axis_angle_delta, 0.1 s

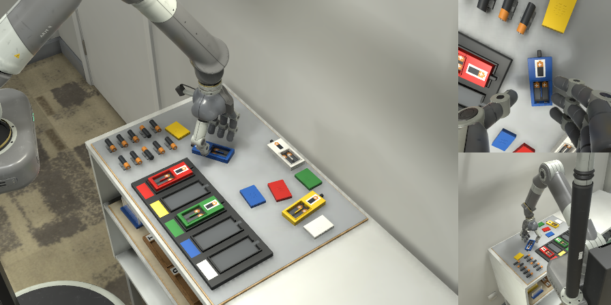R 601 82 75, 0 0 -100, 74 67 0, 56, tips 0 -41 176, 30 39 178, 0 39 178, -30 39 178. Base. Camera 299 -1163 1248, 19 70 -69, 96 -29 -2

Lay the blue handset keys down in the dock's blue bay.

position: 0.2 1.3 -1.6; rotation: -0.04 -0.07 1.00 6.0; gripper: 5.7; thumb: 0.0 0.0 0.0; index: 0.0 0.0 0.0; middle: 0.0 0.0 0.0; ring: 0.0 0.0 0.0
